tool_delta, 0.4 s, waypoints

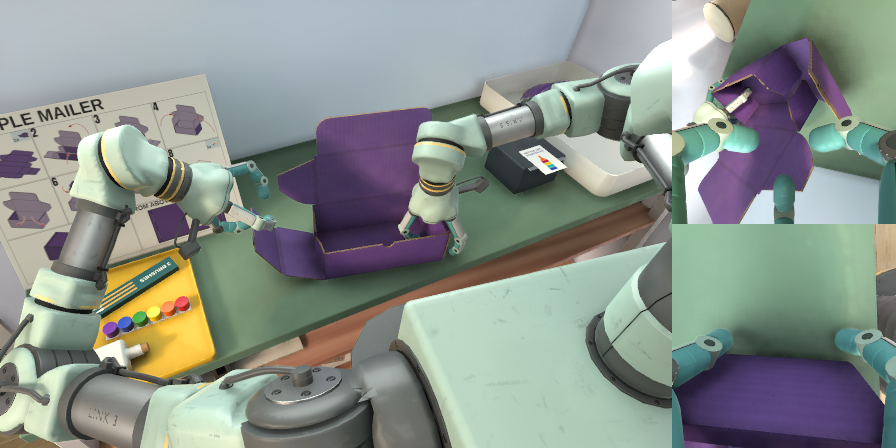R 192 647 588, 11 99 12, -28 15 -95, 77, tips 0 -55 147, 48 28 147, -24 16 143. L -118 511 509, 67 69 28, -70 71 -5, 44, tips 0 30 133, 26 -15 132, -26 -15 132. Base. Camera 665, 0 73 69, 100 0 0

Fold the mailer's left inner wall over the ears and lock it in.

R502501507501502500521t500501500i499500500m470515505 L499500500500500500501t500500500i500500500m500500500 B500500500
